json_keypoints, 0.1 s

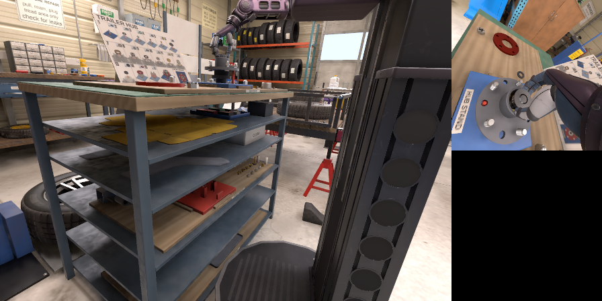R 394 -315 997, 0 0 -100, 71 70 0, 33, tips 13 15 104, 20 62 106, 6 61 105, -9 36 47, -18 35 43. Base. Camera 86 562 891, 28 -91 -30, -95 -31 5
{"arm": {"points": [394.4, -314.9, 1117.4, 375.3, -333.8, 997.5, 413.1, -296.3, 997.4], "thumb": [13.2, 15.4, 104.5], "index": [20.3, 61.8, 105.7], "middle": [5.7, 60.5, 105.0], "ring": [-8.8, 36.0, 46.7], "little": [-18.3, 35.3, 43.0]}, "base": [0.0, 0.0, 0.000]}

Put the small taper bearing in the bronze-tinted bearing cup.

{"arm": {"points": [393.8, -314.8, 1116.6, 373.3, -335.3, 996.6, 414.1, -294.9, 996.5], "thumb": [12.2, 12.4, 104.5], "index": [20.3, 64.8, 105.7], "middle": [5.7, 63.5, 105.0], "ring": [-9.0, 36.2, 46.3], "little": [-18.0, 35.3, 43.1]}, "base": [-0.1, 0.0, 0.000]}
